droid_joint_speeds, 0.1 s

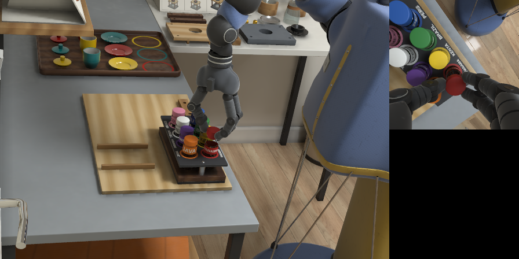R joints 124 -2 -100 109 -63 30 56, 507 259 147, -6 4 -100, -87 49 7, 24, tips 0 -24 176, 15 22 178, -15 23 178. Torso joints 507. Base. Camera 728 1701 960, -10 -86 -49, -99 4 13

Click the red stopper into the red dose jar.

[-0.08, -0.01, -0.05, 0.03, 0.02, -0.10, 0.01, 0.94, 0.000, 0.000, 0.000, 0.000, 0.000, 0.000, 0.000, 0.000, 0.000, 0.000, 0.000, 0.000, 0.00]
